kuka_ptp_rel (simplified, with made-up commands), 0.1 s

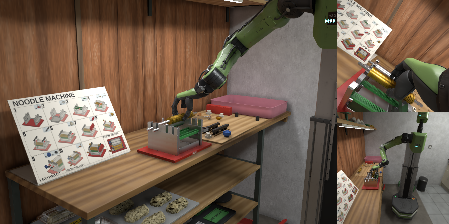R joints -35 58 114 -87 115, 273 -526 152, 3 -22 -98, 13 -97 22, 25, tips 16 29 124, 24 69 125, 6 69 125, -10 43 56. Torso joints 859. Base. Camera 1243 386 469, -68 -70 -22, -71 70 0

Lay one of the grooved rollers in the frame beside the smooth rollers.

PTP_REL {A1 0.03, A2 -0.45, A3 -0.55, A4 1.14, A5 -0.16}
GRIP(9.9)
